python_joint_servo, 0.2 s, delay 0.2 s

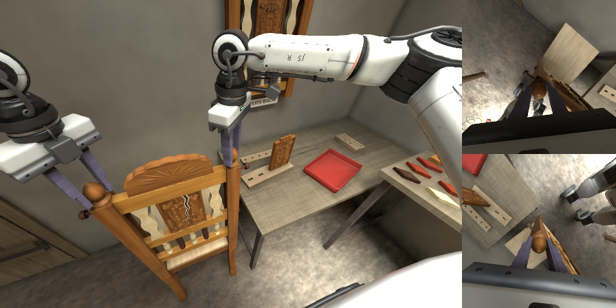R joints 108 34 -98 94 -75 91 -166, 477 -151 377, 0 0 -100, -70 71 0, 36. L joints 129 32 -127 98 -58 75 97, 466 179 378, 0 0 -100, 72 -69 0, 39. Torso joints 370. Base. Head -20 41. Camera 149 -29 697, 70 -26 -66, -34 -94 0
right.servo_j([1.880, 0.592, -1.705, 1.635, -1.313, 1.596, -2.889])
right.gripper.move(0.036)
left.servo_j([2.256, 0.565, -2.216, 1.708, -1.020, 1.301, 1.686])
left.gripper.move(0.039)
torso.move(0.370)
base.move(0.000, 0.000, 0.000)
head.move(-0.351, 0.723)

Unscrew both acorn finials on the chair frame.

right.servo_j([1.882, 0.591, -1.707, 1.633, -1.310, 1.593, -2.849])
right.gripper.move(0.048)
left.servo_j([2.251, 0.567, -2.209, 1.707, -1.025, 1.306, 1.653])
left.gripper.move(0.048)
